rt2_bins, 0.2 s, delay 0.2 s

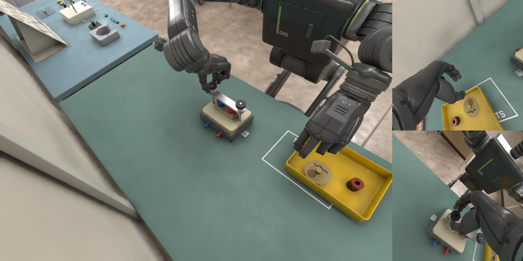R 469 -61 146, 0 1 -100, -99 -16 0, 34, tips 15 22 124, 24 71 125, 6 71 125, -10 40 63, -21 39 57. L 481 262 166, 0 0 -100, -100 1 0, 34, tips 15 -22 125, 23 -71 126, 7 -72 126, -10 -40 66, -21 -39 59. Base. Camera 795 287 606, -31 -47 -83, -71 69 -13

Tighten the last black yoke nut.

0 127 128 128 128 129 209 166 128 128 128 128 128 128 128 128 128 128 128 128 128 128 128 127 128 128 128 128 128 163 128 128 128 128 128 128 128 128 128 128 128 128 128 128 128 128 128 128
